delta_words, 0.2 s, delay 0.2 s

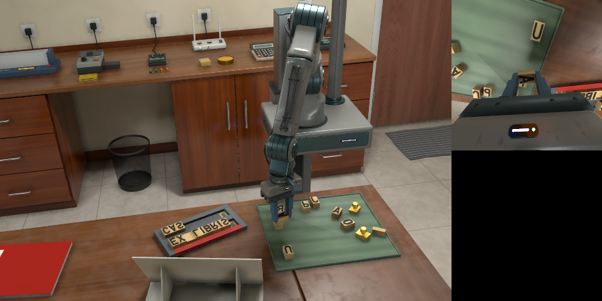R 117 847 1120, 1 100 0, -90 1 -44, 35. Base. Camera 928, -3 49 87, 100 5 0

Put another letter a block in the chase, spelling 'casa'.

R left 106 up 1 away 18 ccw 37 close 8 B500500500
